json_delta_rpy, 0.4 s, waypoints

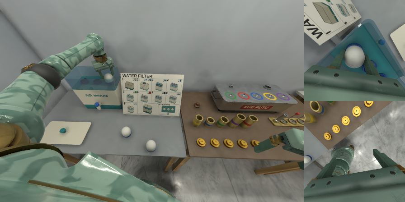R 384 -319 270, 0 0 -100, 0 -100 0, 110. L 534 523 246, 0 -1 -100, -85 52 0, 56. Base. Head 24 48. Camera 134 31 640, 61 27 -74, 41 -91 0

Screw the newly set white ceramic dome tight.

{"right": {"position": {"x": 0.9, "y": 0.8, "z": 0.0}, "rotation": {"roll": -0.1, "pitch": 0.0, "yaw": 0.0}}, "left": {"position": {"x": -0.2, "y": 0.8, "z": -7.5}, "rotation": {"roll": 0.7, "pitch": -0.4, "yaw": -51.9}, "grip": 0.42}, "base": {"forward": 0.0, "left": -0.1, "turn_left": 0.0}}
